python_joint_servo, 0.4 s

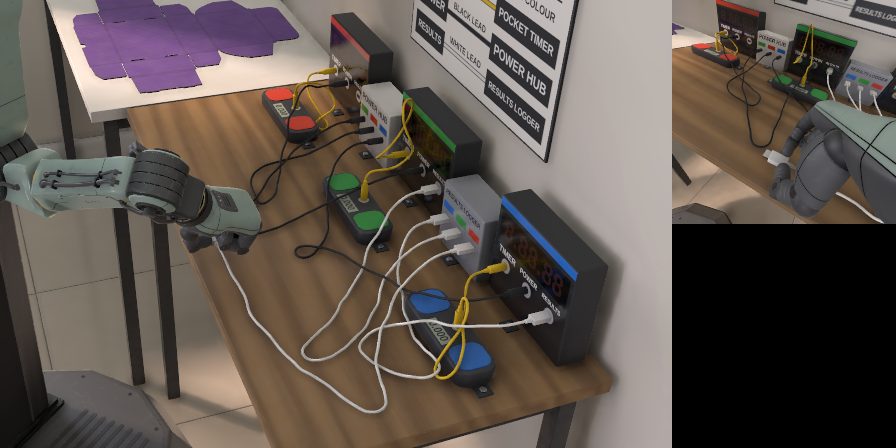R joints 9 -11 124 44 -107 -40, 347 115 817, -31 20 -93, 58 82 -2, 4, tips 23 39 129, 25 70 131, 8 54 75, -13 52 67. Torso joints 620. Base. Camera 1005 -902 1702, -34 75 -57, 90 43 4
arm.servo_j([0.148, -0.200, 2.169, 0.762, -1.868, -0.702])
arm.gripper.move(0.004)
arm.move_thumb(0.023, 0.039, 0.129)
arm.move_index(0.025, 0.070, 0.131)
arm.move_middle(0.008, 0.054, 0.075)
arm.move_ring(-0.013, 0.052, 0.067)
torso.move(0.620)
base.move(0.000, 0.000, 0.000)

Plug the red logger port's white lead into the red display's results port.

arm.servo_j([-0.161, -0.217, 2.255, 0.585, -1.680, -0.255])
arm.gripper.move(0.000)
arm.move_thumb(0.025, 0.049, 0.125)
arm.move_index(0.026, 0.060, 0.126)
arm.move_ring(-0.013, 0.051, 0.067)
